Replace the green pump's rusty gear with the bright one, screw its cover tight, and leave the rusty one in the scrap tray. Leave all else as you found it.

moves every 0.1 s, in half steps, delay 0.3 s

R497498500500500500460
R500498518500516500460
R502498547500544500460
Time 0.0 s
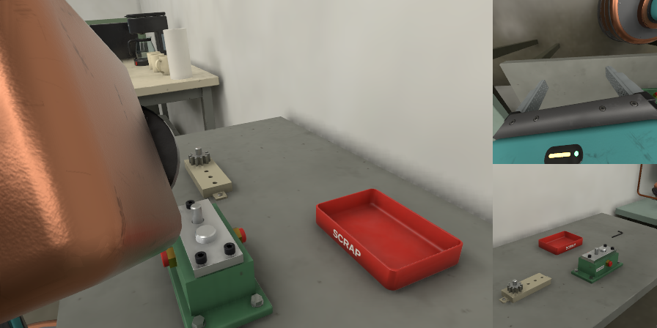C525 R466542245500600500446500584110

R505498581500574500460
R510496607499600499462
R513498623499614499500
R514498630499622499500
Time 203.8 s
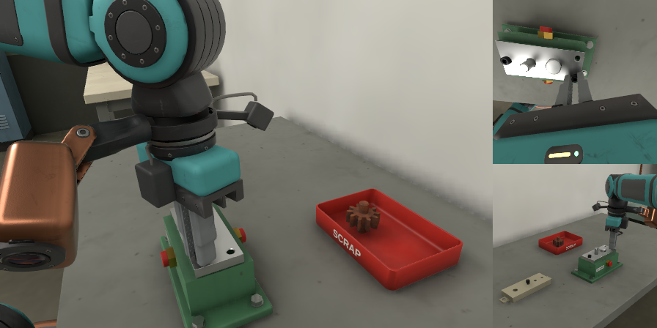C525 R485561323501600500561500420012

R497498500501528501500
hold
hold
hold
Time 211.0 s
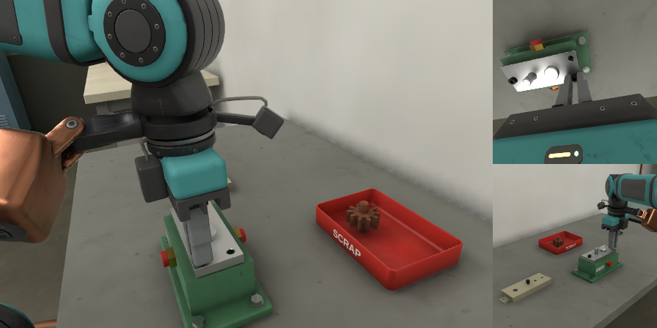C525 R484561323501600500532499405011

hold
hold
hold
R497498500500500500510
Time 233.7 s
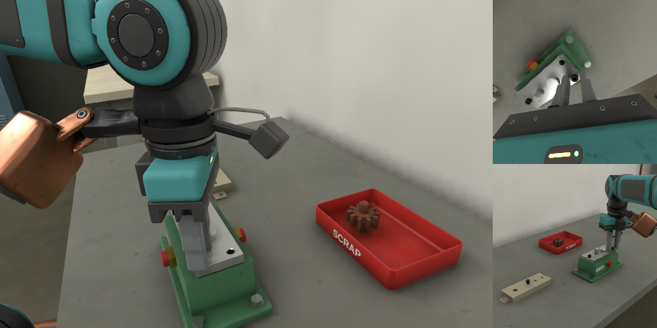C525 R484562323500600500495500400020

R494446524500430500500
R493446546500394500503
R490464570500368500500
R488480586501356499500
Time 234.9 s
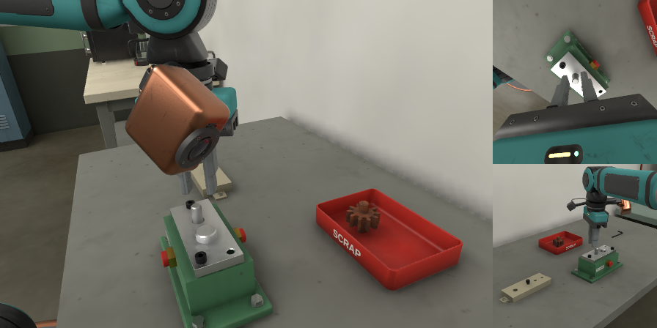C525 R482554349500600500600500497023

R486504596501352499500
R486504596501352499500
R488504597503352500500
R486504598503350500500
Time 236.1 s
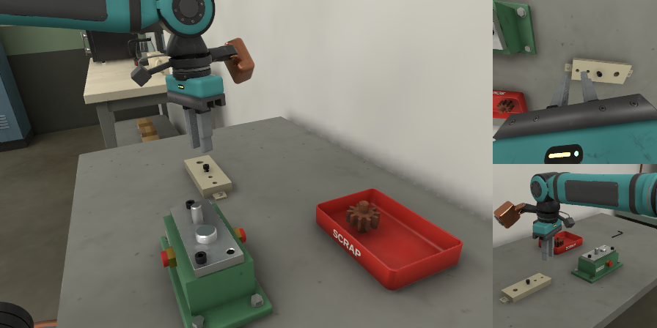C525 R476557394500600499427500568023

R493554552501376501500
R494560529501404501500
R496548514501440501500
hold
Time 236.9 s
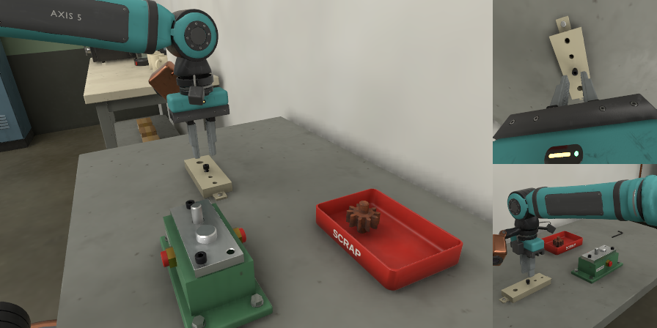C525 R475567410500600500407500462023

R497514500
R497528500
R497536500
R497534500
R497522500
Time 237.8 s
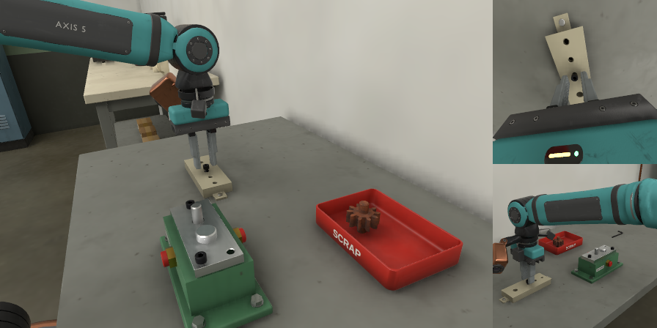C525 R474574410500600499408499462023

R499498499500500500477
hold
hold
hold
R499492499
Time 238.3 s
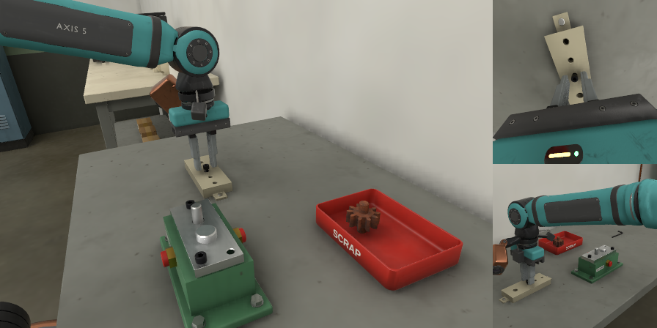C525 R474574410500600500408500462013

R499480499
R500458500501498499500
R500434500501494499500
R499410496500488500500
R501386486500480500500
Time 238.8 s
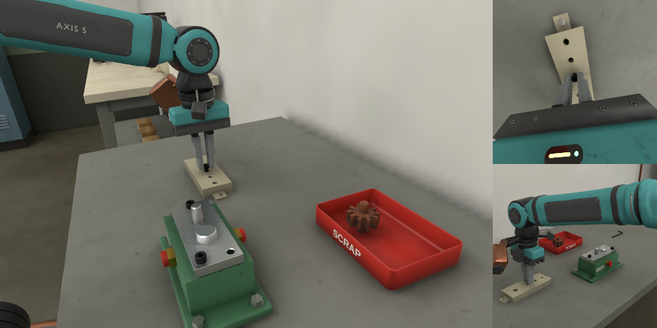C525 R474573410500600500408499462012

R505388461500474500500
R516410424500470500500
R522442392499470501500
R527466368499470501500
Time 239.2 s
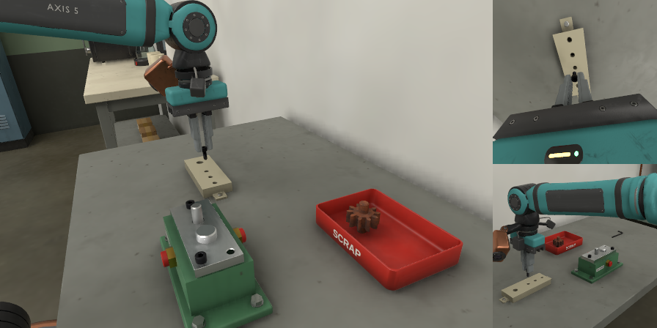C525 R475562409500600500410500457012

R528480357497470500500
R529488353499470499500
R528492351499470499500
R531492352497470500500
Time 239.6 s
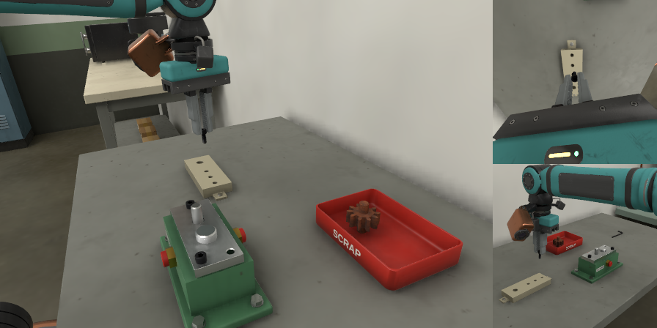C525 R478550396500600501418500443012

R531492352497468500500
R531492352497468500500
R530492350497468500500
R530492350497470500500
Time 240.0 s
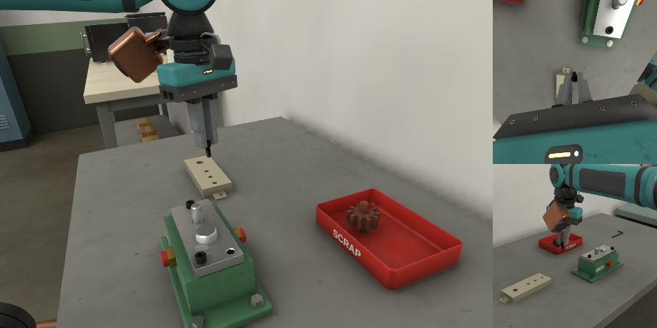C525 R482548374500600501429501430012

R528494351497470500500
R529498353497470500500
R526510370497472500500
R518528400497478500500
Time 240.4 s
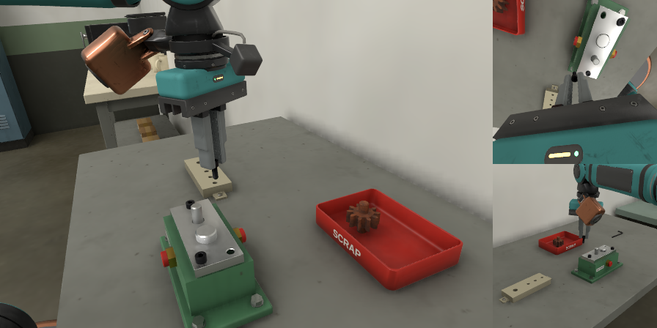C525 R487547351500600501442501419012

R511536437497486500500
hold
R501514486
hold
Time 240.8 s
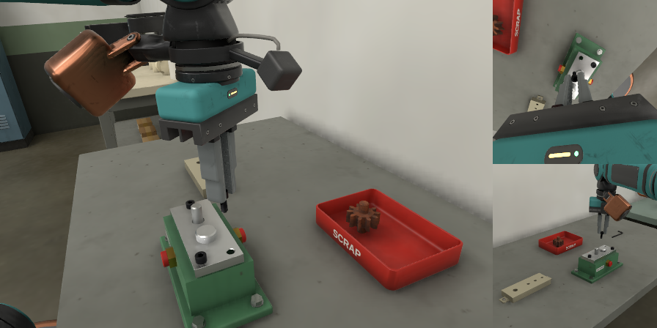C525 R491548331499600501455500411012

hold
hold
hold
R496512501
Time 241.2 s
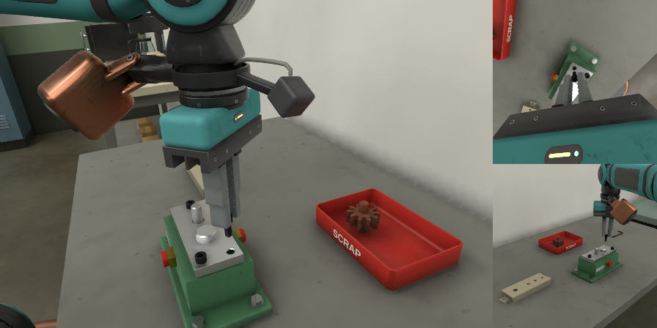C525 R492552326499600500458499409012

R496524501
R496530501
R497530500
R497526500
R497522500
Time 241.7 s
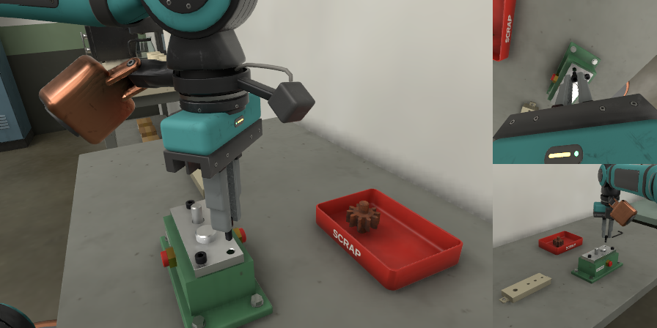C525 R492553326499600500458499409012

R497522500
R497520500
R499514501
hold
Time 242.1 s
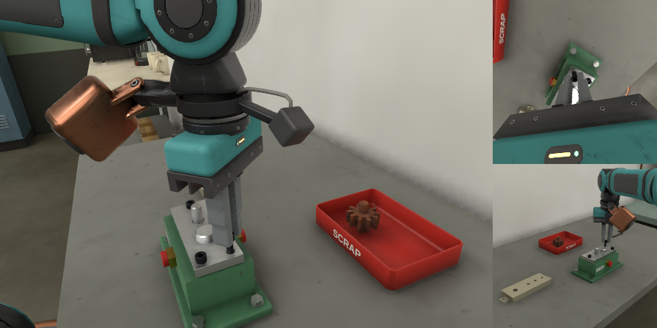C525 R492558326499600500458499409012

hold
R497500500
hold
hold
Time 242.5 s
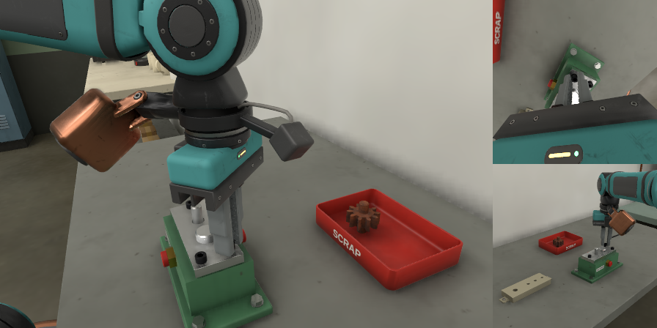C525 R492561327499600500458499409012

R497500500500546500500
R497500500500592500500
R497500500500632500500
R497500500500648500500
R497500500500654500500
R497500500499656499500
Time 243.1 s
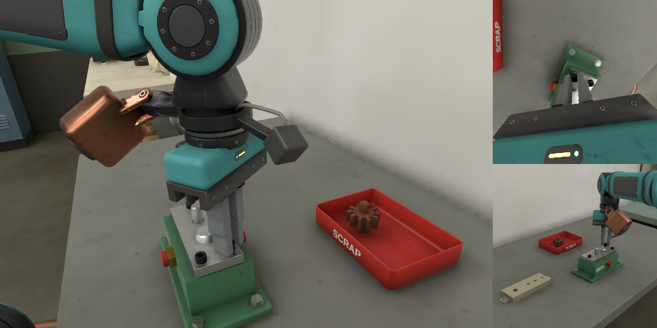C525 R492561327499600500442499418012

R497500500499656499500
R497500500499656499500
R497500500500656497500
R497500500500656497500
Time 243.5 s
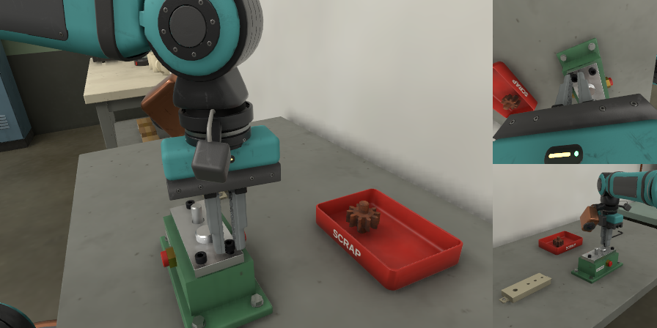C525 R492561327499600500401499484012

R497500500499656499500
R497500500499656499500
R497500500499656499500
R497500500499656499500
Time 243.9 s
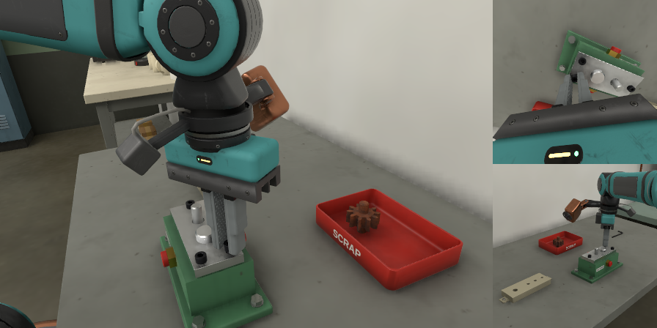C525 R492561327499600500422499563012

R497500500500658500500
R497500500500658500500
R497500500500658500500
R497500500499656501500
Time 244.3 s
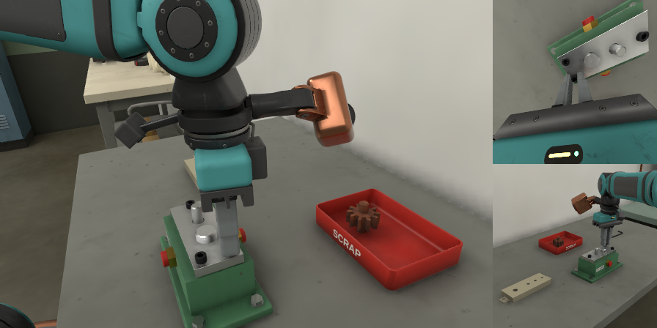C525 R492561327500600501494499600012

R497500500499656501500
R497500500499656501500
R497500500499656501500
R497500500499656501500
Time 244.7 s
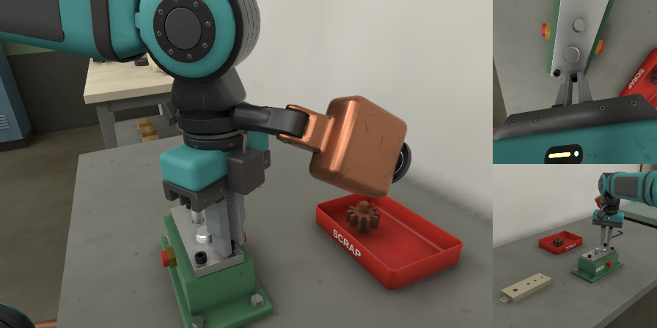C525 R492561327500600501570499571012

R497498500499656501500
R497498500499656501500
R497498500499656501500
R497498500501656501500
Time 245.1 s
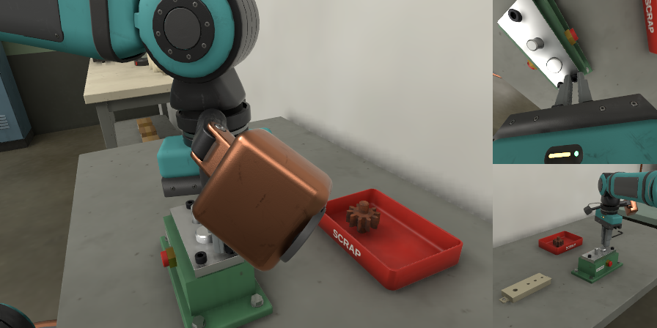C525 R492561327501600500600499496012

R497498500501656501500
R497498500501648501500
R497498500500610500500
hold
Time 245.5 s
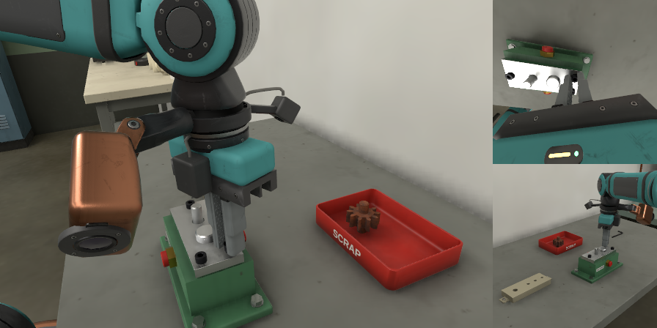C525 R492561327500600499564499423012

hold
hold
hold
hold
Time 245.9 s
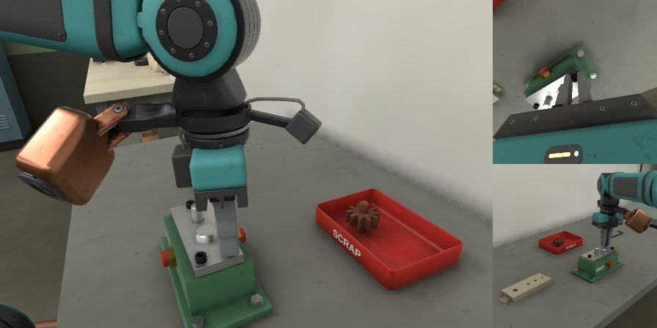C525 R492561327500600499504499400012

R497498500500500500510
R497498500500500500507
hold
hold
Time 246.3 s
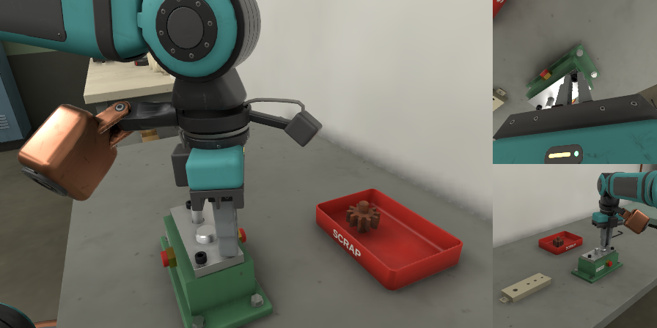C525 R492561327500600499500499400012

R499498501500494500500
R499498501500456500500
R499498501500412500500
R497496500500376500500
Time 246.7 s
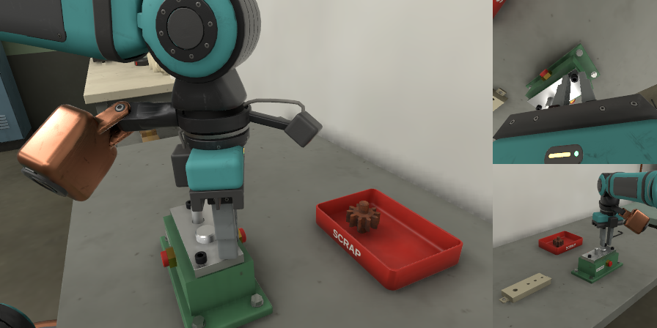C525 R492561326500600500500500400019

R497496500500360500500
R497496500500354500500
R497496500500352500500
R499498501500350500500
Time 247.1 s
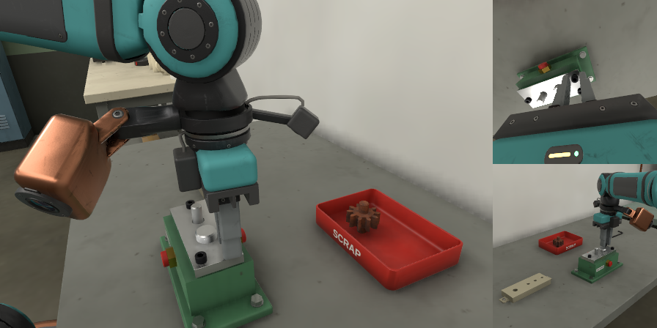C525 R492561327500600500535500406019

R499498501501350499500
R499498501500350497500
R497496500500350497500
R497496500500350497500
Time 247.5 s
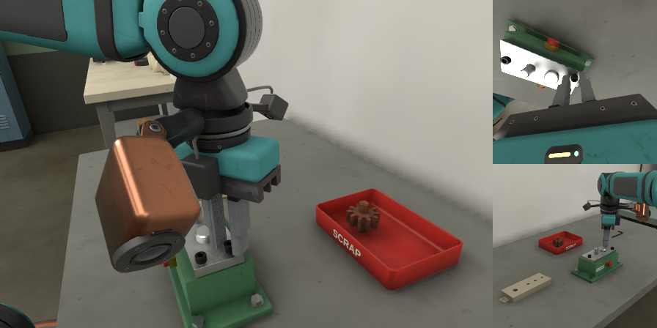C525 R492561326499600500591501458019

R497496500500350500500
R497496500500350500500
R497496500500350500500
R497496500501350499500
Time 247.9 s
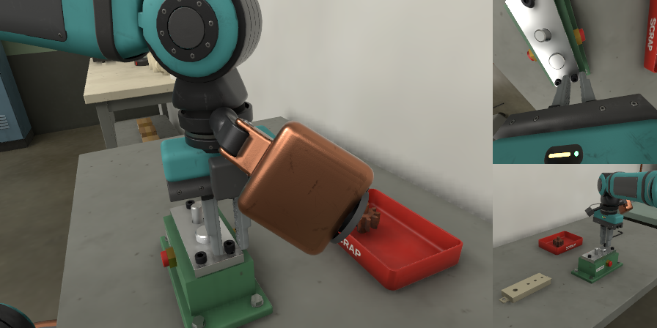C525 R492561327500600500593500537019

R497498500501352499500
R497498500501352499500
R497498500501352499500
R496496501500350500500
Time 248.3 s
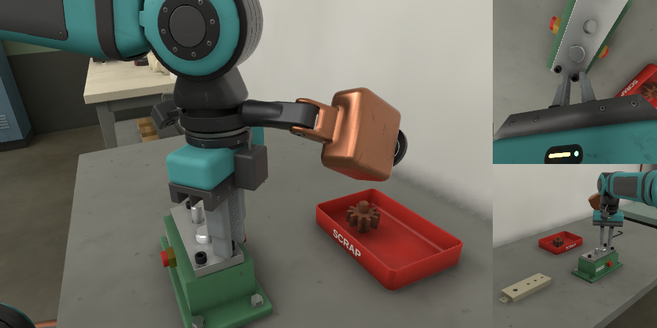C525 R492561326499600500537500593019

R496496501500350500500
R499496501500350500500
R499498501501350501500
R499498501501350501500
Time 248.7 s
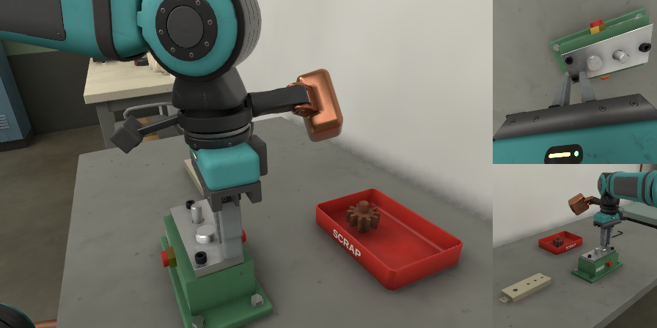C525 R492561326500600500460500591019

R497498500501350501500
R497496500500350500500
R497496500500358500500
R497496500500396500500
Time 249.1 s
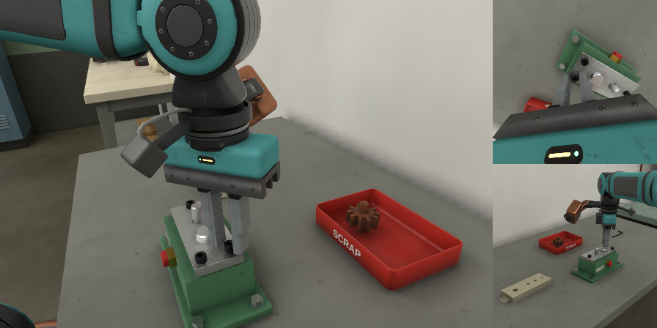C525 R492561327500600500406500534019

hold
R497498500499474501500
R499498501499490501481
hold
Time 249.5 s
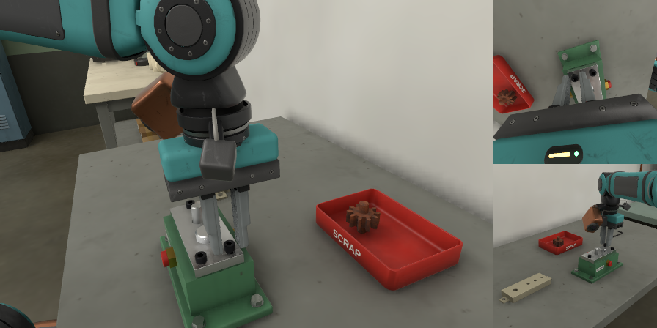C525 R492561326500600500408500460019

R497498500500500500500
hold
R497498500500508500500
R497498500500546500500
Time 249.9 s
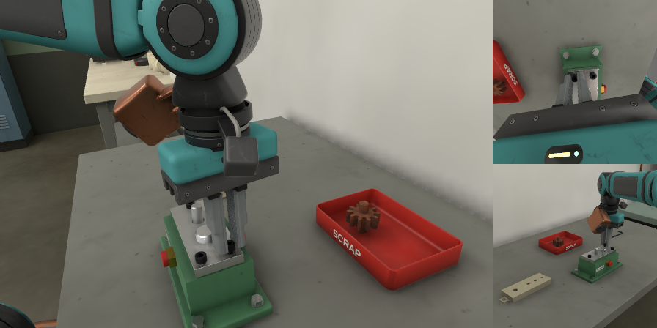C525 R492561326500600500413500450011

R497498500500588500500
R499498501500622500500
R499498501500640500500
R499498501499646499500
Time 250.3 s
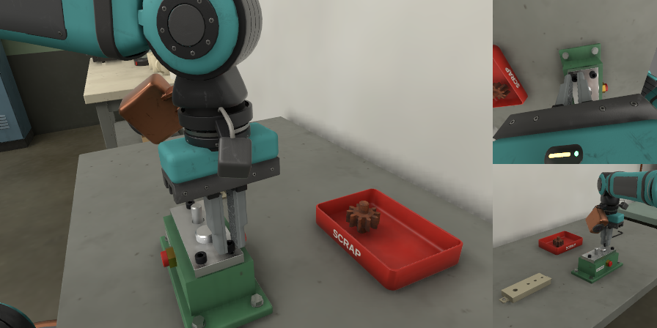C525 R492561326500600500408499460011

R499498501500648497500
R499498501500650497500
R499498501500650497500
R499498501499650499500
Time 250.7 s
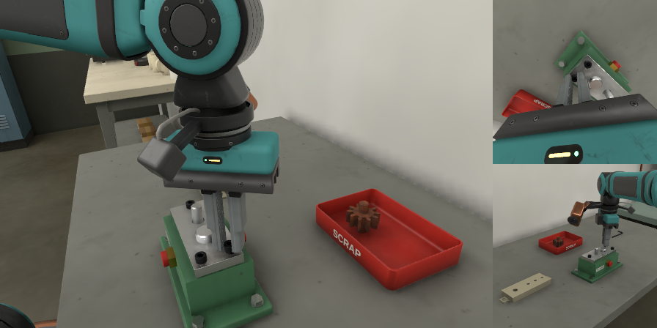C525 R492561326499600500405499532011

R499498501499650499500
R499498501499650499500
R500498500499650499500
R500498500499648499500
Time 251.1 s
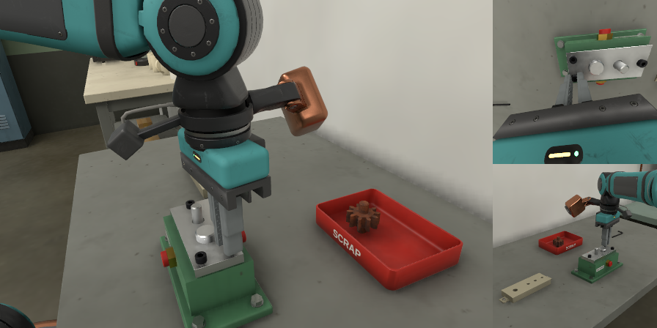C525 R492561327499600500457499590011

R500498500499648499500
R500498500499650499500
R499498499497650500500
R499498499497650500500
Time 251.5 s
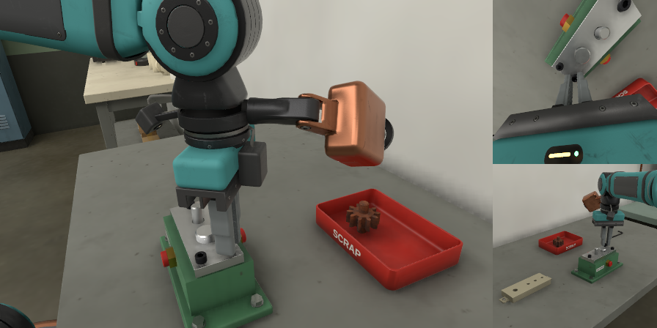C525 R492561327499600501536499593011

R499498499497650500500
R499498499497650500500
R499498499499650501500
R499498499500648500500
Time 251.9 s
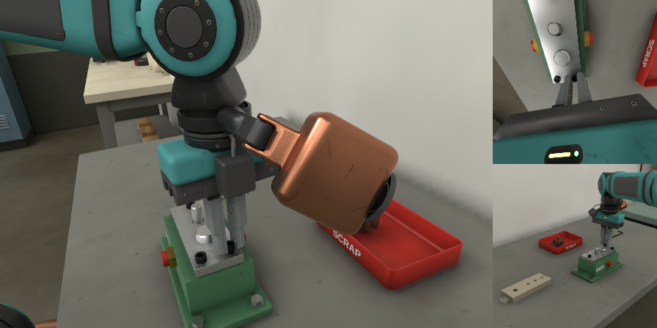C525 R492561327500600501592500539011

R499498499500648500500
R497498500500650500500
R497498500499650501500
R497498500500650500500
